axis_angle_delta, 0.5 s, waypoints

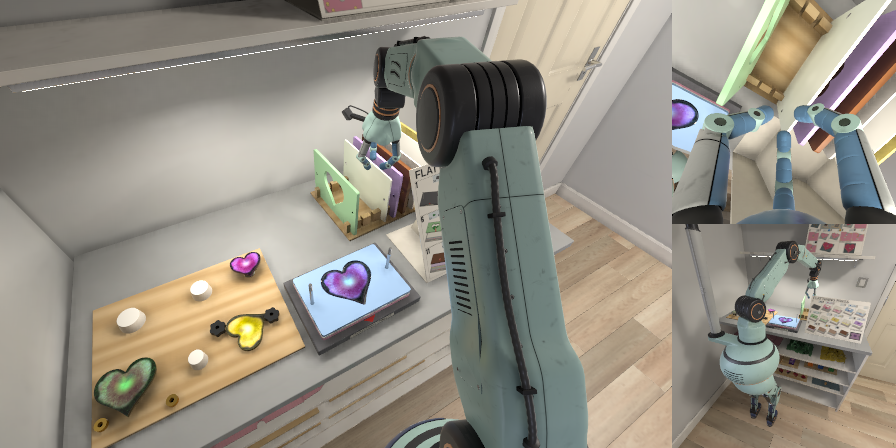R 611 -229 1078, 16 -2 -99, 14 -99 4, 28, tips 0 -22 146, 19 11 146, -19 11 146. Base. Head -27 46. Camera 42 174 1561, 62 -31 -72, -45 -89 0

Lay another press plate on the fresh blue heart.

position: 2.0 -3.5 -0.5; rotation: 0.45 -0.05 -0.89 4.7; gripper: 2.8; thumb: 0.0 0.0 0.0; index: 0.0 0.0 0.0; middle: 0.0 0.0 0.0
base: 0.0 0.0 0.0
head: 0.0 0.1
